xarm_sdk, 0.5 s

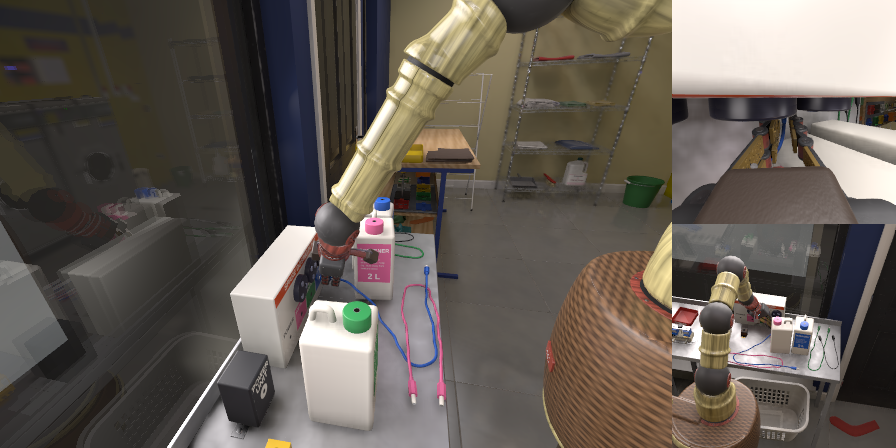R 689 -21 65, 32 -48 -82, 19 -81 55, 14. Camera 383 574 539, 39 -81 -44, -91 -41 -5
arm.set_servo_cartesian([689.3, -21.1, 65.0, 145.9, -9.7, 19.5])
arm.set_gripper_position(91)

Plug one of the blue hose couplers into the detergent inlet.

arm.set_servo_cartesian([703.0, -18.1, 70.7, 145.5, -11.2, 21.0])
arm.set_gripper_position(0)
